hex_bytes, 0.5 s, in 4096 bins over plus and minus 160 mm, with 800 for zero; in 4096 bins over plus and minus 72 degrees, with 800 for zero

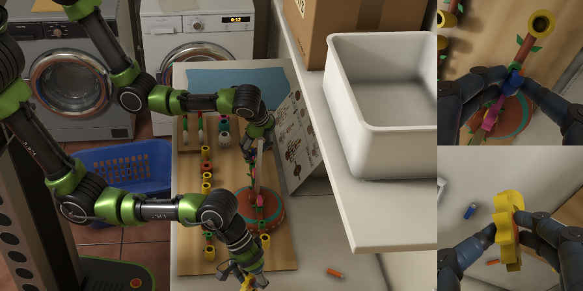R 72 1061 723, 11 99 11, -71 0 71, 11, tips 0 -15 146, 12 11 146, -12 14 146. L 104 1089 1202, -16 99 2, 90 14 42, 14, tips 0 18 145, 12 -11 146, -12 -16 146. Base. Camera 1233, 0 66 75, 100 0 0

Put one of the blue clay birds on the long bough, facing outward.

800800800800800800FFF80080080080080080080080080080B8008577EE7D278EFF7800800800800800800800800800800800800
